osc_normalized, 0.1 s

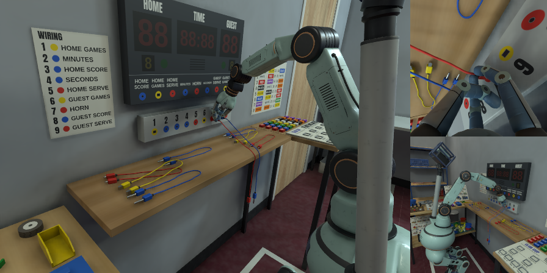R 590 -150 992, 48 -1 -88, 88 -1 48, 17, tips 0 27 100, 10 -7 145, -8 -7 145. Base. Camera -92 719 1262, 62 -72 -32, -74 -67 5

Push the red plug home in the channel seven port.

[0.000, 0.000, 0.000, 0.000, 0.000, 0.000, 0.74, 0.000, 0.000, -0.012, 0.055, -0.054, -0.019, -0.057, -0.060, -0.021, 0.000, 0.000, 0.000]
